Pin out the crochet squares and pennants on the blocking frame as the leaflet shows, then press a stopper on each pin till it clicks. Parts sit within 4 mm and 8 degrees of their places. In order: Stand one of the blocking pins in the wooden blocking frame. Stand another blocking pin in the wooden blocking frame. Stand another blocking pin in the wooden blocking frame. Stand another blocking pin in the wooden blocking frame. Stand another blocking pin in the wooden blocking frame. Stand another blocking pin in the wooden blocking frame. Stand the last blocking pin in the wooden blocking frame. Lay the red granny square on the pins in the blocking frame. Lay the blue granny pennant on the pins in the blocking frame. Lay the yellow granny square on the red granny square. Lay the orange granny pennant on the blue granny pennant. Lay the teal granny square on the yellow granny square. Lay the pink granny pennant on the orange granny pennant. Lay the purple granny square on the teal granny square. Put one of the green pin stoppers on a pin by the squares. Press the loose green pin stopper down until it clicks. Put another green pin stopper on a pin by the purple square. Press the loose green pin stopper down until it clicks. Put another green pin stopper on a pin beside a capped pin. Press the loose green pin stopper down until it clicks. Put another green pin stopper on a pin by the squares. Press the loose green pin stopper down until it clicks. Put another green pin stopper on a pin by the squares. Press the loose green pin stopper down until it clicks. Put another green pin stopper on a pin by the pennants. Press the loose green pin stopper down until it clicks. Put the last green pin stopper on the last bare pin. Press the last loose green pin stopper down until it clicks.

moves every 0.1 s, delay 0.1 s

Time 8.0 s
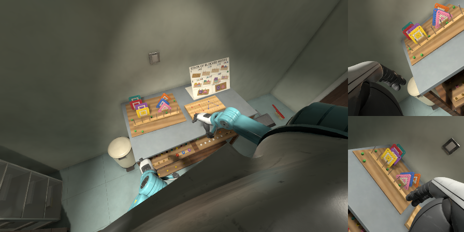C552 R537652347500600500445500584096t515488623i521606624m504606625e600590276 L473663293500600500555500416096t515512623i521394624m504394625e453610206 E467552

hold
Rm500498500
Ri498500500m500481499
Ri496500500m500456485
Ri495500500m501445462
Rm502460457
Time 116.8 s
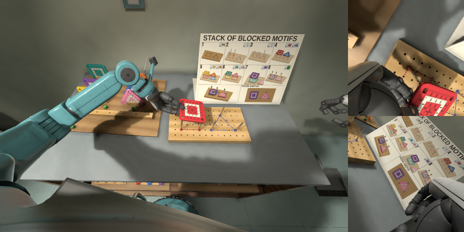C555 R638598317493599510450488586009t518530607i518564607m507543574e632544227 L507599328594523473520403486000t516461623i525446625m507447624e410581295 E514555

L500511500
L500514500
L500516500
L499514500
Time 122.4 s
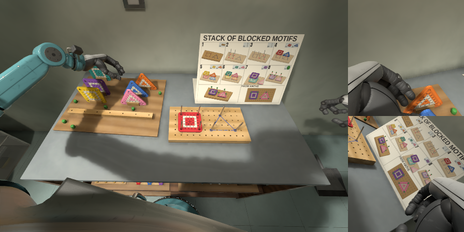C555 R638598317493599510450488586009t518530607i518564607m507543574e632544227 L441593370567574493495495400022t515472625i524435626m507435625e381562281 E514555

L495524503
L499514500501500501500
L500505500
hold
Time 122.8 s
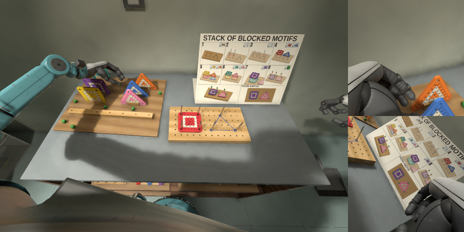C555 R638598317493599510450488586009t518530607i518564607m507543574e632544227 L438601371567574495493500400022t515472625i524435626m507435625e383566280 E514555

hold
L505505500
L510511500
L514515499
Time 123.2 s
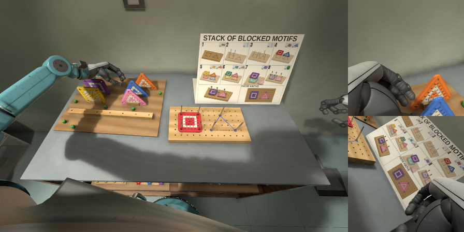C555 R638598317493599510450488586009t518530607i518564607m507543574e632544227 L440602371567575495493500400022t515472625i524435626m507435625e384567280 E514555

L514515499t500496500i500504500m500502500
L512513499t500494500i500506500m500505500
L510511499t500494500
Lm500505500
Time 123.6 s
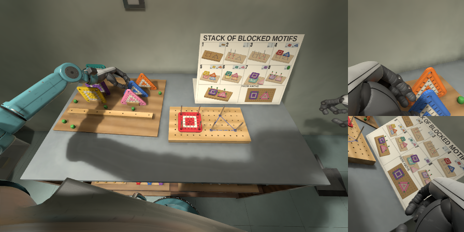C555 R638598317493599510450488586009t518530607i518564607m507543574e632544227 L445608371567575495493500400014t515468625i524439626m507438625e386570281 E514555

L502502500t500494498i499503499m500502499
Lt500499500i500501500m500502500
Lt500496500i500505500m500504500
hold
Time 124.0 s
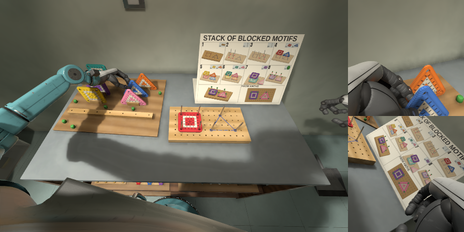C555 R638598317493599510450488586009t518530607i518564607m507543574e632544227 L446609371567574495493500400007t515463624i524442625m507441625e387571281 E514555

Lt500495500i500506500m500505500
Lt500500499i500501500m500505501
Lt500498499i499502499m500501500
Lt501490497i499505498m499502498
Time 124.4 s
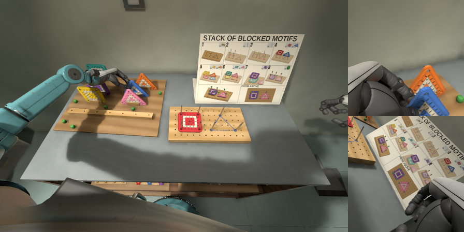C555 R638598317493599510450488586009t518530607i518564607m507543574e632544227 L446609371567574495493500400003t515463625i524445626m507446626e387571281 E514555

Lt502482494i498508497m499505496
Lt502478491i498510496m499508495
Lt502479492i497511496
Lt502480492
hold
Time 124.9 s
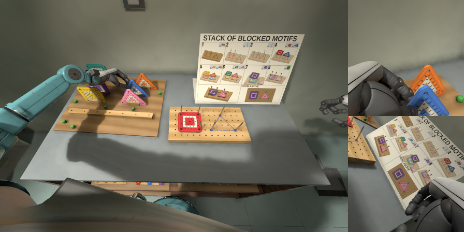C555 R638598317493599510450488586009t518530607i518564607m507543574e632544227 L446609371567574495493500400000t515460624i524446626m506446625e387571281 E514555

hold
hold
hold
L499500500
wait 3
L500491500
L500480500
L500471500
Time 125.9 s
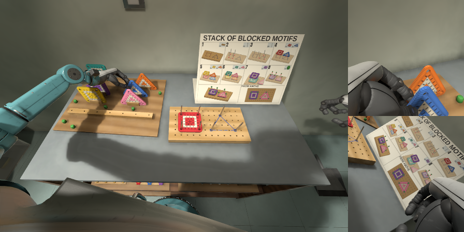C555 R638598317493599510450488586009t518530607i518564607m507543574e632544227 L446608371567574495493500400000t515460624i524446626m506446625e387571281 E514555

L501466500499501500500
L506458498497500500500
L514456495494500500500
L529469489489499501500
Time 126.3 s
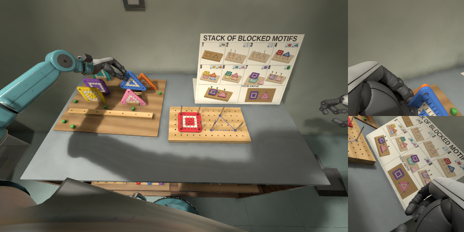C555 R638598317493599510450488586009t518530607i518564607m507543574e632544227 L447594370566574494493498400000t515460624i524446626m506446625e384565282 E514555

L541485485484499502500
L547496483481498502500
L548499483481498502500
L548500483481498503500
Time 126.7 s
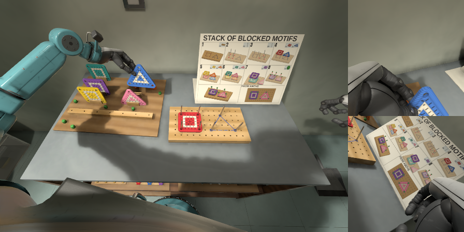C555 R638598317493599510450488586009t518530607i518564607m507543574e632544227 L462585364565573480495477403000t515460624i524446626m506446625e390563291 E514555

L548499483481498503500t501481492
L548499482481498502500
L547500482481499502500
L547501482480499503500e538497522
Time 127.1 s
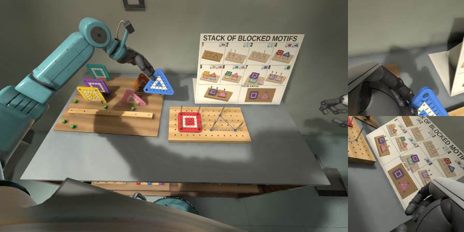C555 R638598317493599510450488586009t518530607i518564607m507543574e632544227 L482585356563567462499451413000t515460624i524446626m506446625e404565302 E514555

L548501483481498503500
L548500482481498502500
L547500482481498502500
L547500482481498502500
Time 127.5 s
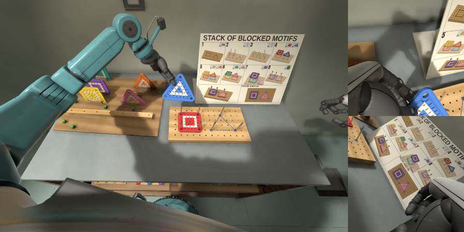C555 R638598317493599510450488586009t518530607i518564607m507543574e632544227 L502584347562556446504429430000t515460624i524446626m506445625e421564310 E514555

L548501482481498502500
L548501482481498503500
L547501482482498503500
L547502481482498502500e543488502
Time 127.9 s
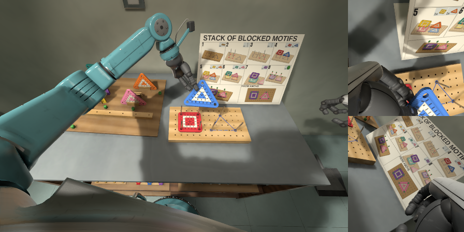C555 R638598317493599510450488586009t518530607i518564607m507543574e632544227 L523584339562541433508412453000t514460624i524446626m506445625e441563314 E514555

L546505481482498502500e542487499
L540516485484498502500
L531527488488498502500
L518529493493498501500
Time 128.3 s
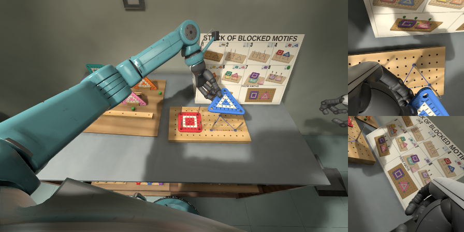C555 R638598317493599510450488586009t518530607i518564607m507543574e632544227 L542587331562525426512403478000t514460624i524446626m506445625e460559313 E514555

L507524497
L501514500500500500500
L500506500
hold
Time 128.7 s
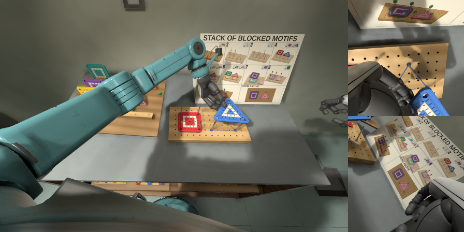C555 R638598317493599510450488586009t518530607i518564607m507543574e632544226 L546596329563520425513402485000t514460624i524446626m506445625e467561310 E514555

hold
L500502501501498502500
L501504501501497504500
L501505501501497504500e499495502
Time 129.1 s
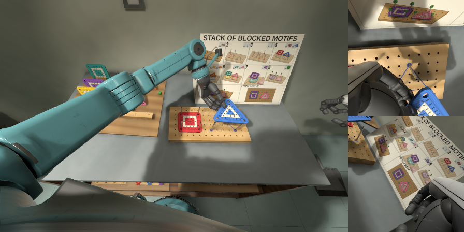C555 R638598317493599510450488586009t518530607i518564607m507543574e632544227 L546597329564522426514402484000t514460624i524446626m506445625e467561310 E514555

L501504501501498504500e499494503
L500506501e500498501
L500508500e501502499
L499509501e501501499
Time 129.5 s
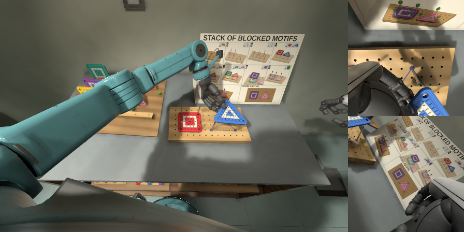C555 R638598316493599510450488586009t518530607i518564607m507543574e632544226 L547599330565526428520403483000t514460624i524446626m506445625e467560310 E514555

L498510502e501501499
L499509501e500500499
L500506500e500499500
L500503501e499498499
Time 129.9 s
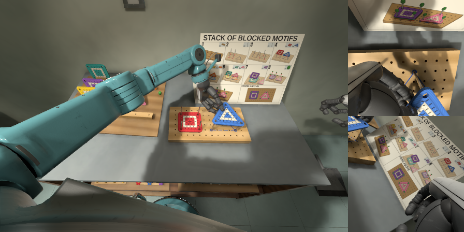C555 R638598316493599510450488586009t518530607i518564607m507543574e632544226 L546603330565526428520403483000t514460624i524446626m506445625e467560310 E514555

L499502501e499500500
L499503500e499501499
L499504500
L500505501
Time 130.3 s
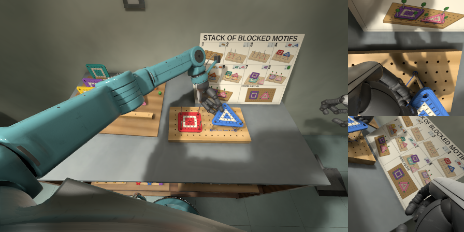C555 R638598316493599510450488586009t518530607i518564607m507543574e632544226 L546604330565526428520403483000t514460624i524446626m506445625e467560310 E514555

L500506501
L500504501
hold
L500500500
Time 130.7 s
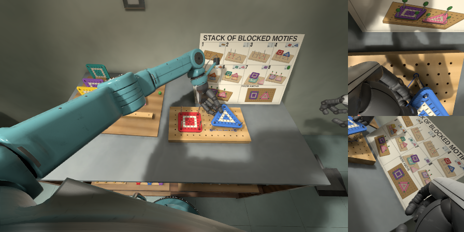C555 R638598317493599510450488586009t518530607i518564607m507543574e632544227 L546606331565526428520403483000t514460624i524446626m506445625e468560309 E514555

Lt502481493i497511495
hold
L500502500501500500500
L500507500502499501500
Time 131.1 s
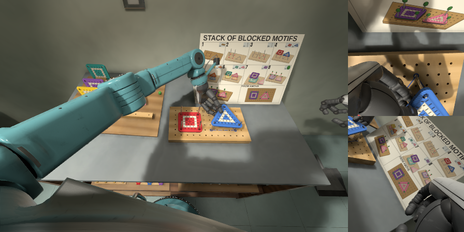C555 R638598317493599510450488586009t518530607i518564607m507543574e632544227 L546607331565526428520403483000t514461624i523447625m506445625e468560309 E514555

L501510499503499502500e499499501
L501511499503500503500e500497501
L501508499503500502500e500498501
L500505499e500502501
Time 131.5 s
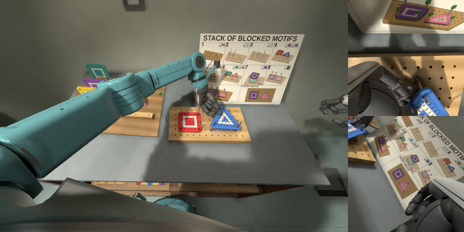C555 R638598317493599510450488586009t518530607i518564607m507543574e632544227 L546610331564530430523405480000t514460624i523446625m506445625e468560310 E514555

L500501500
hold
hold
L500500500
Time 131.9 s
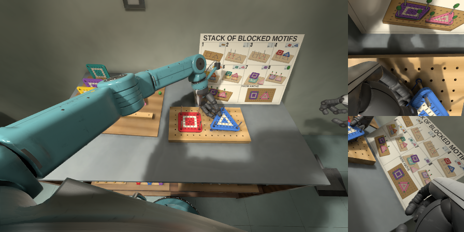C555 R638598317493599510450488586009t518530607i518564607m507543574e632544227 L546612330564532430523405479000t514460624i523446625m506445625e468561309 E514555

Lt502484494i499509496m500507497
Lt501493498i500504499m500503499
Lt500501500i499500500m500499500
Lt500501500i499499500
Lt500501500i499498500m500498500
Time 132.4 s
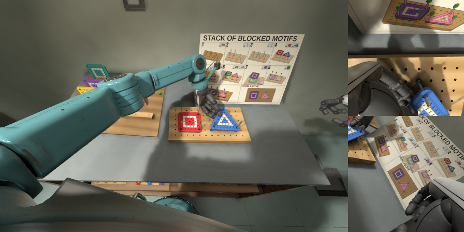C555 R638598317493599510450488586009t518530607i518564607m507543574e632544227 L546612330564532430523405479002t514462625i523445626m506444625e468561310 E514555

Lt500501500i500498500m500498500
Lt500504500i500495500m500496500
Lt500505500i501495500m500495500
Lt501504500
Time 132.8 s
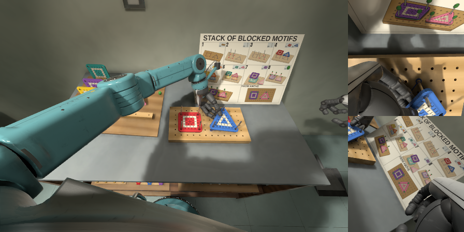C555 R638598317493599510450488586009t518530607i518564607m507543574e632544227 L546612330564532430523405479007t514464625i522443626m506442625e468561310 E514555

hold
Lm500501500
Lm500501500
hold
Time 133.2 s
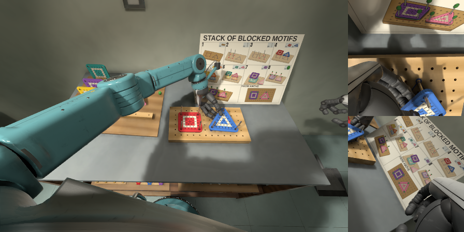C555 R638598317493599510450488586009t518530607i518564607m507543574e632544227 L546612330564532430523405479014t515468625i523439626m506438625e468561310 E514555

hold
L496500505t500504500i500496500m500496500
L491499510e501493504
L489495512m500496500e499491505
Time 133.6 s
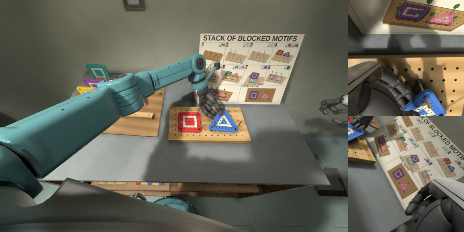C555 R638598317493599510450488586009t518530607i518564607m507543574e632544227 L546612331564532430523405478016t515469625i523438626m506438625e468560310 E514555

L490488511e496491506
L494474507
L497461504500500501500
L496451502501501501500
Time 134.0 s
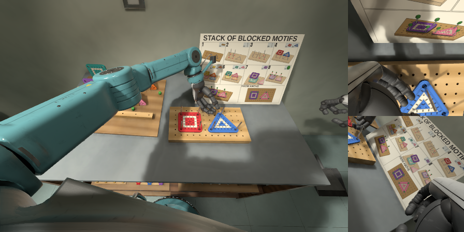C555 R638598317493599510450488586009t518530607i518564607m507543574e632544227 L542606335564532430523405479022t515472625i523435626m506434625e465556312 E514555

L491449502502502501500
L477458504505505503500
L463471507509507505500e468480510
L453485509511509506500e463484509
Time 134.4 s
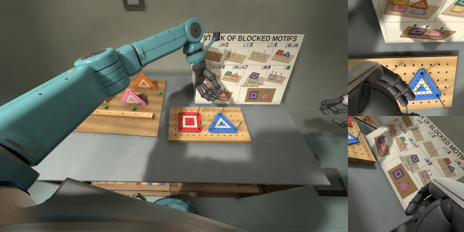C555 R638598317493599510450488586009t518530607i518564607m507543574e632544227 L537586337561536430525407474022t515472625i523435626m506434625e458548316 E514555

L449494509512511507500e462488506
L448499509513511508500
L448498509513511508500
L448498509512511507500
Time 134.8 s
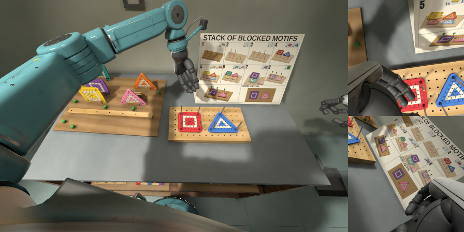C555 R638598316493599510450488586009t518530607i518564607m507543574e632544226 L516583340547555431529416454022t515472625i523435626m506434625e441542319 E514555

L449499509512510507500
L449499509513510507500
L448499508513511508500e463490492
L448499508513511508500e463490490
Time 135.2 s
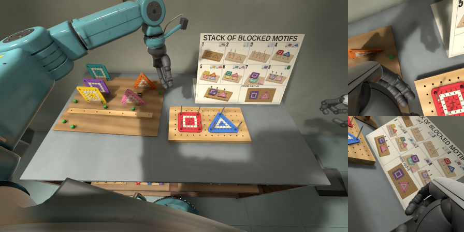C555 R638598316493599510450488586009t518530607i518564607m507543574e632544226 L493583345530571437529430434022t515472625i523435626m506434625e425539317 E514555

L449499508513510507500e464492488
L449500508512510507500
L448499508512510508500
L448500508513510508500
